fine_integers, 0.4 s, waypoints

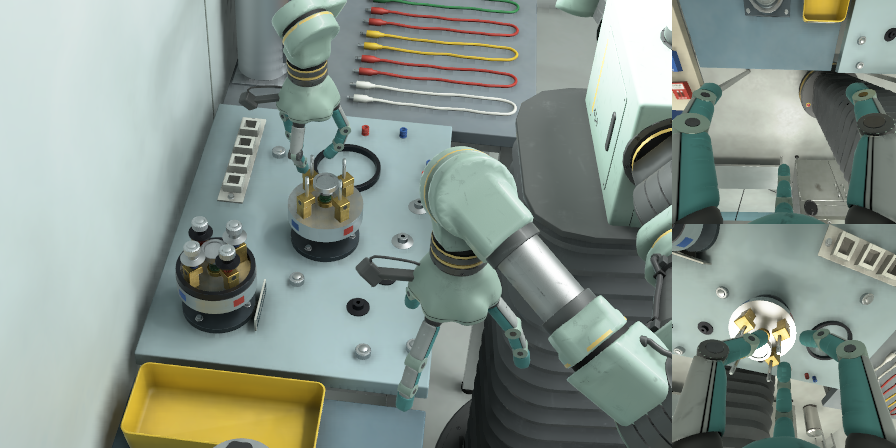R 514 -113 153, -2 -1 -100, -30 -95 1, 42, tips 0 -30 147, 25 14 147, -25 15 147. L 329 412 328, 0 0 -100, 45 -89 0, 142, tips 0 82 147, 71 -41 147, -71 -41 147. Base. Camera 429 1178 1266, 2 -71 -70, -100 -5 2
51396,-11313,15325,30945,-4751,-352,4242,0,-2955,14709,2504,1442,14682,-2522,1466,14685,32925,41241,32849,-30555,-7205,45,14210,0,8200,14657,7109,-4106,14653,-7109,-4104,14653,0,0,0

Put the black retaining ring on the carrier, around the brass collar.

47784,-20072,18421,31029,-4755,-87,11955,0,-7165,14630,6196,3532,14612,-6205,3551,14617,32865,41222,32882,-30545,-7205,35,14210,0,8202,14656,7109,-4106,14652,-7109,-4104,14653,1,-4,-2
